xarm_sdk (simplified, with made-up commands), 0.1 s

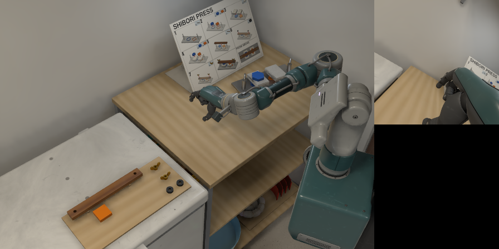R 510 -303 143, 47 -11 -87, 78 -42 47, 45, tips 15 6 124, 15 87 125, 6 44 74, -10 40 66, -22 39 60. Base. Camera 116 753 1179, 27 -66 -70, -92 -38 0
arm.set_servo_cartesian([510.1, -302.8, 142.6, 151.6, -6.3, 65.0])
arm.set_gripper_position(398)
arm.move_thumb(14.8, 5.6, 124.5)
arm.move_index(15.2, 87.3, 125.5)
arm.move_middle(6.2, 43.7, 74.3)
arm.move_ring(-9.8, 39.8, 66.0)
arm.move_little(-21.5, 39.4, 59.5)
base.move(0.0, 0.0, 0.0)

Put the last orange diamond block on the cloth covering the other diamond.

arm.set_servo_cartesian([531.8, -240.0, 138.2, 152.0, -3.3, 76.8])
arm.set_gripper_position(399)
arm.move_thumb(14.8, 5.2, 124.5)
arm.move_index(15.3, 87.5, 125.5)
arm.move_middle(6.2, 43.7, 73.7)
arm.move_ring(-9.8, 40.1, 65.4)
arm.move_little(-21.0, 39.5, 58.6)
